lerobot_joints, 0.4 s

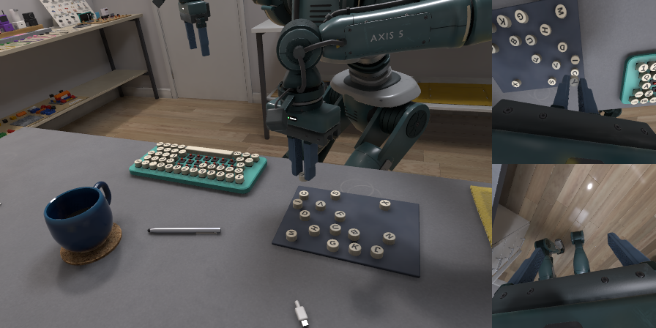R joints 108 46 -88 116 -72 98 -109, 382 -166 186, 0 0 -100, 0 -100 0, 110. L joints 113 78 -116 112 93 -86 54, 387 383 68, -1 0 -100, 36 -93 -1, 16. Torso joints 251. Base. Camera 647 794 385, -30 -80 -52, -91 41 -10
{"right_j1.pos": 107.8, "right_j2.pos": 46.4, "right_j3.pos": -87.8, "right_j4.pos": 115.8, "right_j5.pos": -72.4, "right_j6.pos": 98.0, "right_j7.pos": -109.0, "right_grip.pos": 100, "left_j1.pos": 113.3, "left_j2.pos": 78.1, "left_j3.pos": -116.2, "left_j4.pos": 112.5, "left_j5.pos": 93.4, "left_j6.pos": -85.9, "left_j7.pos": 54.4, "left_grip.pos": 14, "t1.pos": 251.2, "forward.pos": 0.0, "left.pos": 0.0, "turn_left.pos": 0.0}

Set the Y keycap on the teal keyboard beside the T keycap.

{"right_j1.pos": 107.8, "right_j2.pos": 46.4, "right_j3.pos": -87.8, "right_j4.pos": 115.8, "right_j5.pos": -72.2, "right_j6.pos": 98.1, "right_j7.pos": -109.1, "right_grip.pos": 100, "left_j1.pos": 109.7, "left_j2.pos": 53.0, "left_j3.pos": -116.1, "left_j4.pos": 100.7, "left_j5.pos": 99.9, "left_j6.pos": -78.2, "left_j7.pos": 97.8, "left_grip.pos": 0, "t1.pos": 250.1, "forward.pos": -0.1, "left.pos": 0.1, "turn_left.pos": 0.0}
